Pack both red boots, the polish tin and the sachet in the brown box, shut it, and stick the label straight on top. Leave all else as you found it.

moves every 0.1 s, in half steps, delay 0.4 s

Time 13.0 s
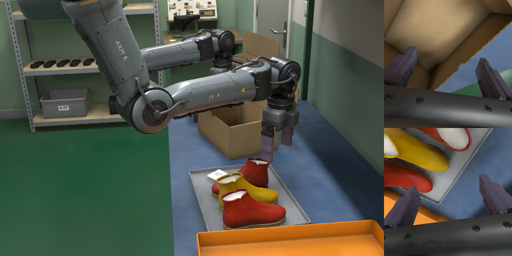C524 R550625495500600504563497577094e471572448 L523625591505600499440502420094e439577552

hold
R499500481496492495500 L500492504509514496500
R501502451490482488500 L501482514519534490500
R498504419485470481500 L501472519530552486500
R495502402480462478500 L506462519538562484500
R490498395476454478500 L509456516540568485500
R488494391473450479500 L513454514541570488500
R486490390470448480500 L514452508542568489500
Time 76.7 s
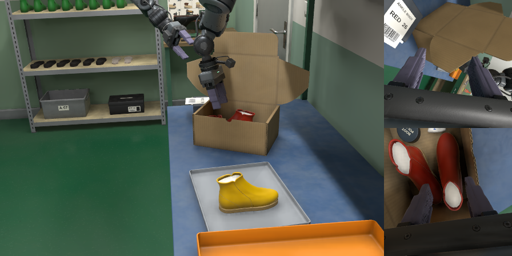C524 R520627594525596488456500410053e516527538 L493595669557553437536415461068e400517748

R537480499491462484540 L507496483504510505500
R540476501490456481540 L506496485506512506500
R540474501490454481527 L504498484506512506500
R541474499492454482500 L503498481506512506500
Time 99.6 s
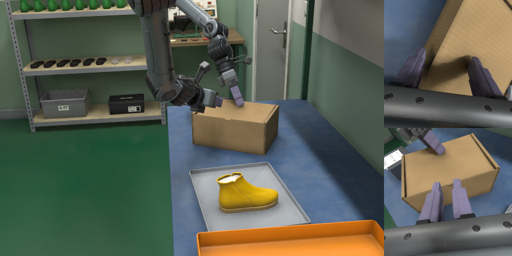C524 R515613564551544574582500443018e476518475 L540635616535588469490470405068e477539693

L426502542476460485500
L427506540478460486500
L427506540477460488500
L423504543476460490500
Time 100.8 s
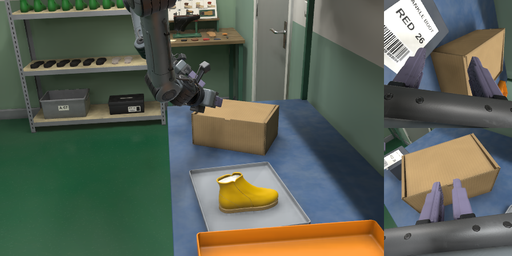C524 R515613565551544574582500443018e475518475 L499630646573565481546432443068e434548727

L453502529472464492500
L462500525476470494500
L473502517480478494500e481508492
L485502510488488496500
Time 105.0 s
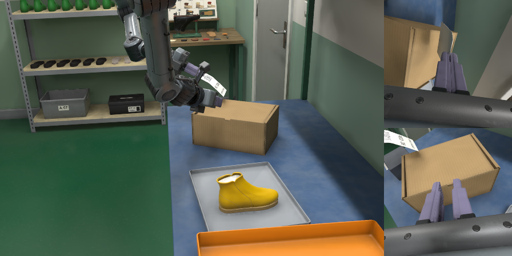C524 R515613565551544574582500443018e476518475 L508609628586546478544411488000e431560714

L538506450499510502500e537498470
L520504472499506502500
hold
hold
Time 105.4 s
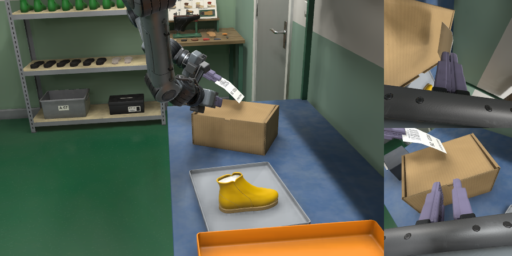C524 R515613565551544574582500443018e476518475 L522610610583546468543411483000e443562705

hold
L499520502
L496542503
L489550503
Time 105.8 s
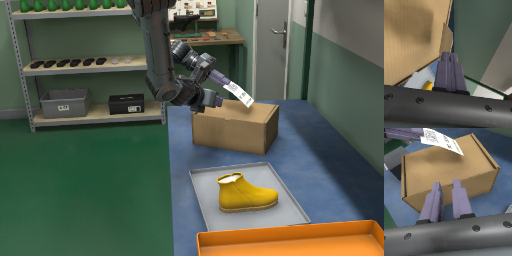C524 R515613565551544574582500443018e476518475 L527611603581547464543412481000e448561700

L486546506
L485542508
L486540506
L488536505
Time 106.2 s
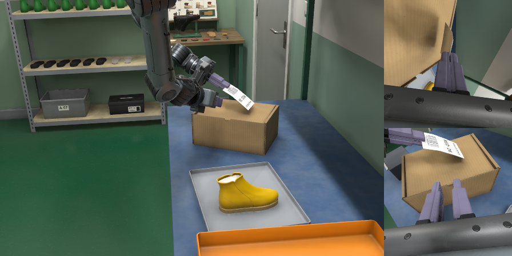C524 R515613565551544574582500443018e476518475 L527615603580547464543412481000e447562699

L491532504
L496518503
hold
hold
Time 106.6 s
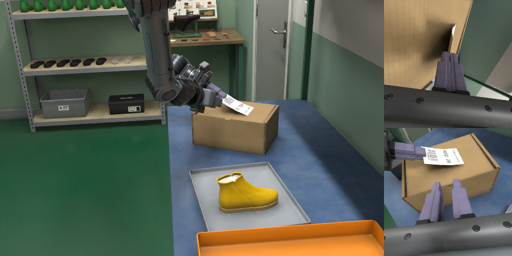C524 R514613565551544574582500443018e476518475 L524625605581547464543412481000e444565697

L500500500500500500514
L500498500
L500496500
L500494500
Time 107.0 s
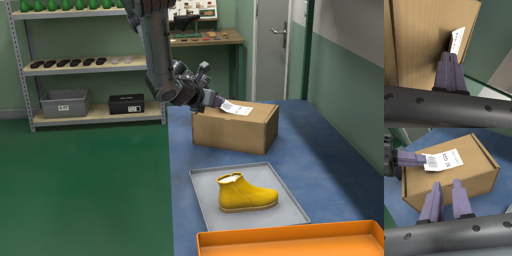C524 R515613565551544574582500443018e476518475 L522629605581547464543412481000e443566696

L497496501
L495498502
L486500506501500503500
L479498509503500506500
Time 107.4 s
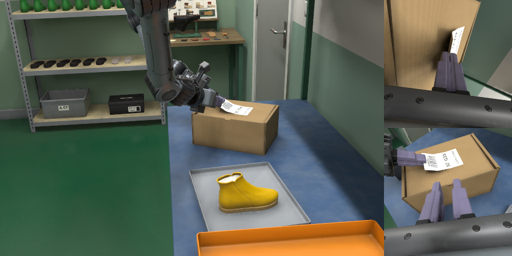C524 R515613565551544574582500443018e476518475 L522629605581547464543412481006e443566696

L476496510506500510500
L479494509505500512500e502490522
L488496505
hold
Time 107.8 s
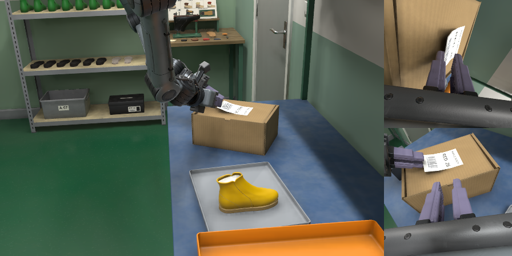C524 R515613565551544574582500443018e476518475 L520628606580548464544412480014e442565697

hold
L500500500
L503500499
L520498492501500503500
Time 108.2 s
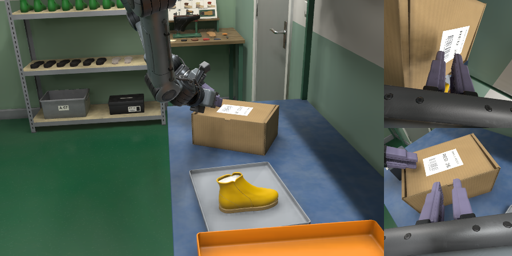C524 R515613565551544574582500443018e475518475 L517627608577554466549416478014e442564701

L538496484502500505500
L543494482503500504500
L534500482503500504500
L521518491
L506532497
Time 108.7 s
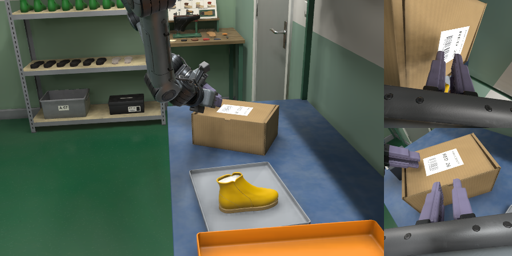C524 R514613565551544574582500443018e475518475 L519627606576555466550417478014e443564700

L499526502
L498506499
L497486501
L501468498
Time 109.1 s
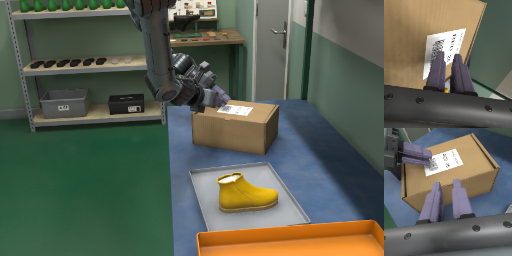C524 R515613565551544574582500443018e475518475 L526629604575557467552418476014e447564696

L524472488501500503500
L547498480502500505500
L536522483
L512536495
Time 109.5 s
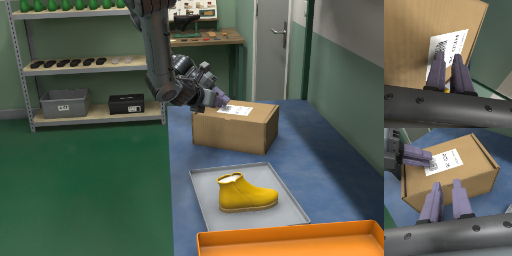C524 R514613565551544574582500443018e476518475 L526628604575557467552418476014e446564695

L496528503
L497506501
L496486500e505492512
L500468500
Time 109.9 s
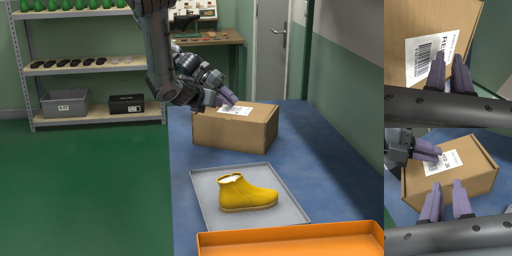C524 R515613564551544574582500443018e475518475 L533629600574559467554419476014e450564691

L526474489501500503500
L550498479502500505500
L537520481
L510534494
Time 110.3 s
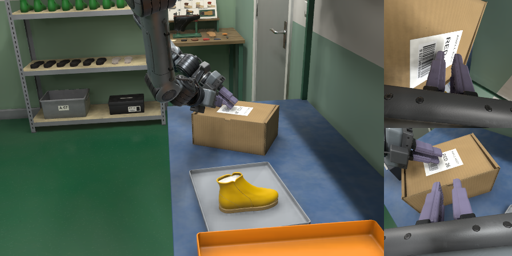C524 R514613565551544574582500443018e476518475 L532628600574559467554419476014e450564691

L496528503
L497506501
L497486501
L500468500
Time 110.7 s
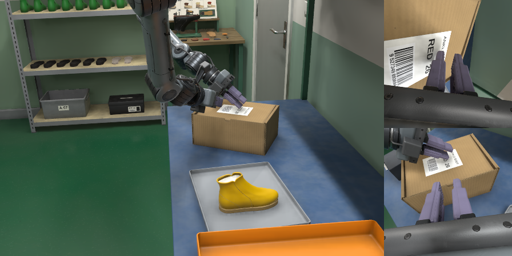C524 R515613564551544574582500443018e476518475 L540629597572561468556421475014e454563686

L526474489503500504500
L547498480502500505500
L537520481
L510536494
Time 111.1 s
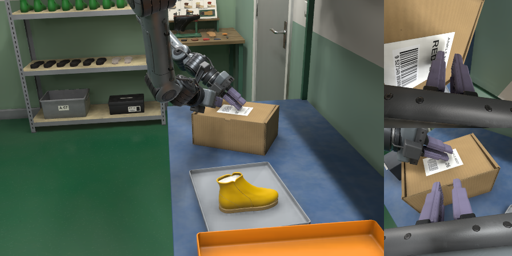C524 R514613565551544574582500443018e476518475 L539628597572561468556421475014e454563686

L496528503502500501500
hold
hold
hold
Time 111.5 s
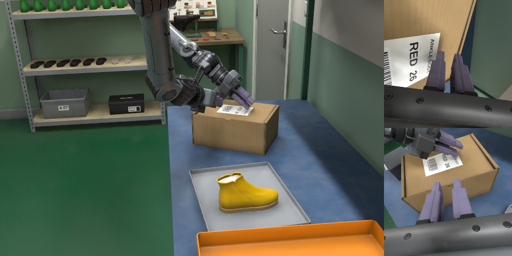C524 R515613564551544574582500443018e476518475 L546629594571563468558422474014e458562681

R498500499500500500532 L495490504501500503537
L490470506
L476454510500500500500
L464450517
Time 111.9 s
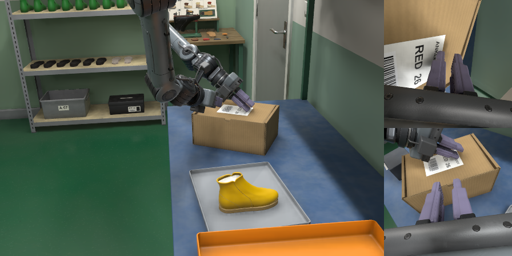C524 R515613565551544574582500443018e476518475 L546631594571563468557422474014e458562679

L452452522
L444452525
L441454525e481490558
L446456525
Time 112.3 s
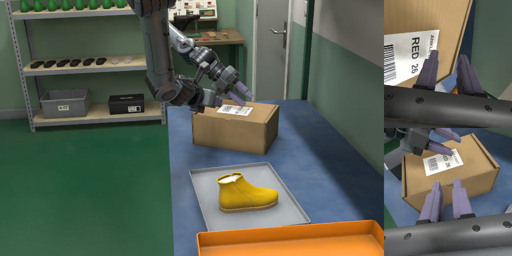C524 R514613564551544574582500443021e475518475 L543624596571564469558423474038e457562684

L457462520
L466472513
L481486506
hold
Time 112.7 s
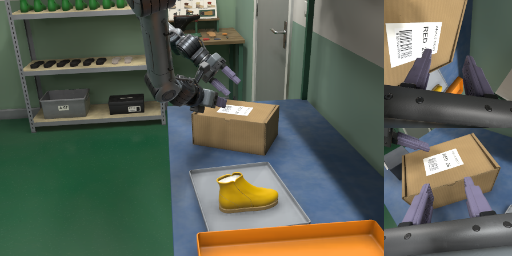C524 R514613564551544574582500443050e475518475 L530613602570564469558423474051e452561697

hold
hold
hold
hold
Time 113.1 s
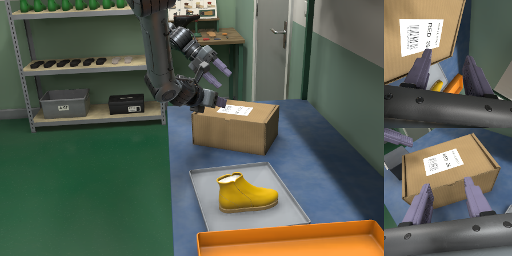C524 R514613565551544574582500443050e475518475 L524608604570564469558423474051e450559703

hold
hold
hold
hold
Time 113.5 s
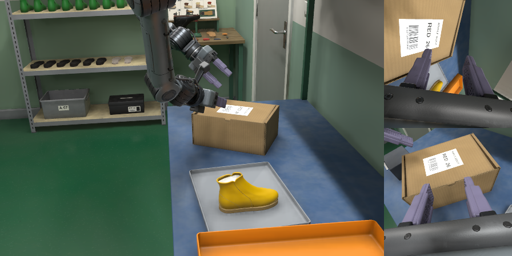C524 R514613565551544574582500443050e475518475 L524608604570564469558423474051e450559703

hold
hold
hold
hold
